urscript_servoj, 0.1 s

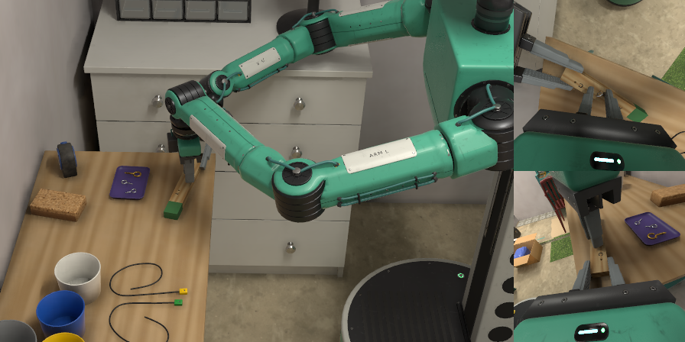R joints 57 31 -67 82 -74 41 -53, 688 -11 856, 20 86 -47, 97 -23 1, 31. L joints 78 15 -80 69 -103 92 -116, 698 50 875, 0 0 -100, -19 98 0, 22. Torso joints 592. Camera 557 1580 2154, -1 -77 -64, -100 0 2
servoj([0.9961, 0.5432, -1.1769, 1.4367, -1.2907, 0.7105, -0.9209]) # right
rq_move(182) # right
servoj([1.3671, 0.2624, -1.3983, 1.2094, -1.8005, 1.6025, -2.0289]) # left
rq_move(203) # left
set_torso([0.592])

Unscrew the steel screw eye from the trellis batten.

servoj([0.9948, 0.5435, -1.1755, 1.4370, -1.2891, 0.7098, -0.9230]) # right
rq_move(205) # right
servoj([1.3866, 0.2645, -1.4311, 1.2069, -1.7699, 1.5853, -2.5364]) # left
